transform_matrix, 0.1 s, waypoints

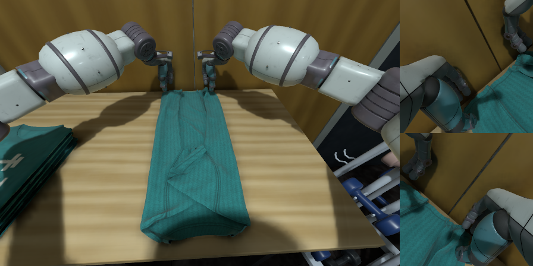R 963 -86 68, 6 0 -100, 98 20 6, 39, tips 22 28 154, 30 88 155, 6 87 154. L 965 113 74, 9 -1 -100, -97 21 -9, 39, tips 21 -28 153, 30 -88 154, 6 -86 154. Base. Head -3 44. Camera 257 -4 432, 72 -4 -69, -5 -100 0
right matrix: -0.202 0.978 0.058 0.963 0.979 0.203 -0.003 -0.086 -0.015 0.056 -0.998 0.068; gripper: 0.039; thumb: 0.022 0.028 0.154; index: 0.030 0.088 0.155; middle: 0.006 0.087 0.154
left matrix: -0.208 -0.974 0.087 0.965 -0.978 0.207 -0.012 0.113 -0.006 -0.088 -0.996 0.074; gripper: 0.039; thumb: 0.021 -0.028 0.153; index: 0.030 -0.088 0.154; middle: 0.006 -0.086 0.154
base: 0.000 0.000 0.000
head: -0.052 0.769

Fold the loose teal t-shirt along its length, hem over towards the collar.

right matrix: -0.206 0.977 0.048 0.961 0.978 0.207 -0.003 -0.088 -0.013 0.047 -0.999 0.063; gripper: 0.040; thumb: 0.021 0.028 0.154; middle: 0.006 0.088 0.155
left matrix: -0.217 -0.976 0.033 0.964 -0.976 0.216 -0.019 0.113 0.011 -0.036 -0.999 0.067; gripper: 0.042; index: 0.030 -0.089 0.155; middle: 0.005 -0.092 0.155
